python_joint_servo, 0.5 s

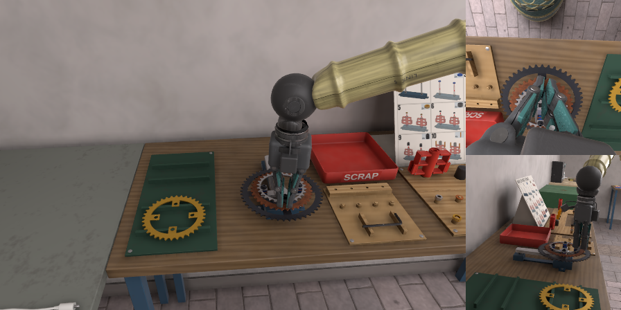R joints 140 25 54 112 130 68 90, 621 -14 95, 0 0 -100, 43 90 0, 8. Torso joints 431. Camera 119 229 558, 81 -20 -55, -25 -97 -2
arm.servo_j([2.437, 0.432, 0.941, 1.955, 2.266, 1.184, 1.572])
arm.gripper.move(0.008)
torso.move(0.431)

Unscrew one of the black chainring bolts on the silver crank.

arm.servo_j([2.293, 0.537, 1.114, 1.965, 2.129, 1.324, 0.602])
arm.gripper.move(0.000)
